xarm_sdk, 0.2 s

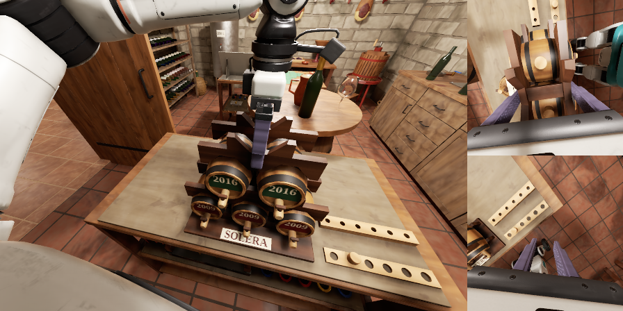R 320 -390 270, 0 0 -100, -64 -77 0, 42. L 445 71 324, 0 1 -100, -99 -13 0, 112. Base. Head 20 42. Camera 149 29 555, 70 25 -67, 34 -94 0
right.set_servo_cartesian([319.9, -390.4, 269.7, 179.9, -0.1, -40.0])
right.set_gripper_position(279)
left.set_servo_cartesian([444.6, 70.5, 323.9, 179.9, 0.3, -82.3])
left.set_gripper_position(742)
base.move(0.0, 0.0, 0.0)
head.move(20.0, 42.1)

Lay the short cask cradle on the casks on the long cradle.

right.set_servo_cartesian([319.7, -390.4, 269.8, 179.9, -0.1, -40.0])
left.set_servo_cartesian([444.3, 71.5, 312.9, 179.9, 0.3, -82.3])
left.set_gripper_position(676)
base.move(-0.2, 0.1, 0.0)
